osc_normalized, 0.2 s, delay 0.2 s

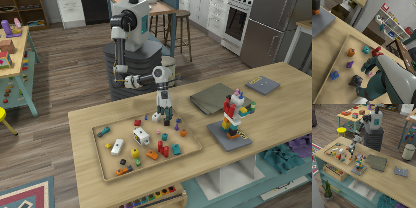R 453 -444 75, 0 0 -100, 59 -81 0, 42, tips 15 18 124, 23 75 125, 6 76 125, -10 40 66, -21 39 60. Base. Camera 803 -1246 833, -36 70 -62, 89 46 -1

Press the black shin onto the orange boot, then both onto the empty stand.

[0.002, -0.006, -0.055, 0.001, 0.002, -0.015, 0.12, 0.000, 0.000, 0.000, 0.000, 0.000, 0.000, 0.000, 0.000, 0.000, 0.000, 0.000, 0.000, 0.000, 0.000, 0.000, 0.000, 0.000, 0.000]
